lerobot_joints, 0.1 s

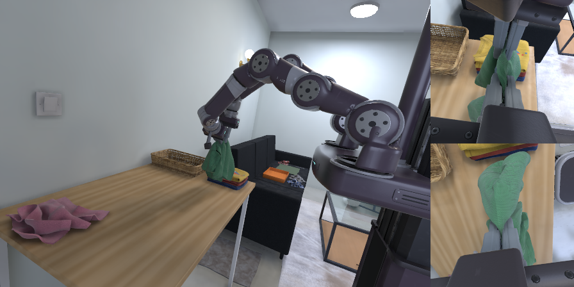R joints 0 44 6 82 0 43 90, 557 -196 282, 10 1 -100, -100 0 -10, 7. L joints -14 68 -14 85 -101 -56 43, 552 -124 289, 5 -84 -53, -100 0 -9, 8. Torso joints 821. Base. Camera 197 778 463, 38 -91 -19, -90 -41 14
{"right_j1.pos": 0.2, "right_j2.pos": 43.9, "right_j3.pos": 5.6, "right_j4.pos": 81.9, "right_j5.pos": 0.3, "right_j6.pos": 43.4, "right_j7.pos": 89.7, "right_grip.pos": 7, "left_j1.pos": -13.5, "left_j2.pos": 68.3, "left_j3.pos": -14.3, "left_j4.pos": 85.1, "left_j5.pos": -101.4, "left_j6.pos": -56.1, "left_j7.pos": 43.2, "left_grip.pos": 8, "t1.pos": 821.4, "forward.pos": 0.0, "left.pos": 0.0, "turn_left.pos": 0.0}

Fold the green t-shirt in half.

{"right_j1.pos": -0.2, "right_j2.pos": 44.8, "right_j3.pos": 5.3, "right_j4.pos": 80.8, "right_j5.pos": 0.1, "right_j6.pos": 43.9, "right_j7.pos": 90.3, "right_grip.pos": 6, "left_j1.pos": -13.0, "left_j2.pos": 69.1, "left_j3.pos": -14.4, "left_j4.pos": 84.1, "left_j5.pos": -101.7, "left_j6.pos": -56.5, "left_j7.pos": 43.6, "left_grip.pos": 7, "t1.pos": 821.3, "forward.pos": -7.6, "left.pos": 58.9, "turn_left.pos": 0.1}
